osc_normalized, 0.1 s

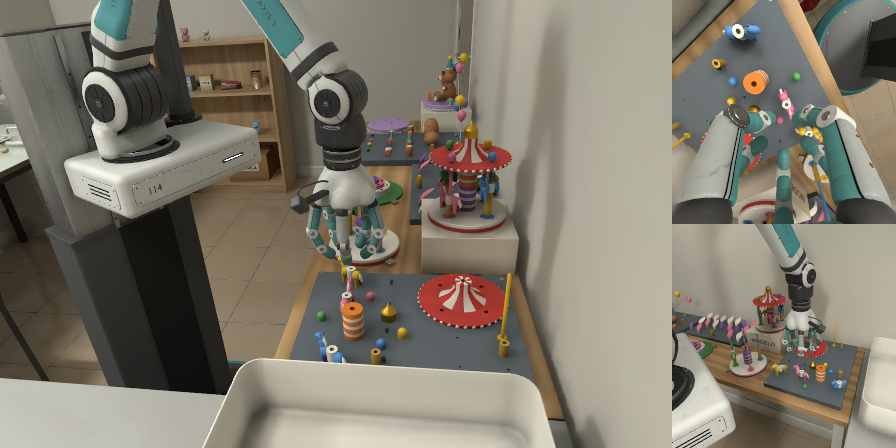R 485 88 130, 0 0 -100, -51 86 0, 42, tips 0 -29 147, 28 -9 147, 17 24 146, -17 23 147, -28 -9 147. Base. Camera 908 -453 533, -56 69 -46, 79 61 -7

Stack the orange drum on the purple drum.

[0.076, -0.095, -0.069, 0.005, -0.003, -0.056, 0.46, 0.000, 0.000, 0.000, 0.000, 0.000, 0.000, 0.000, 0.000, 0.000, 0.000, 0.000, 0.000, 0.000, 0.000, 0.000, 0.000, 0.000, 0.000]
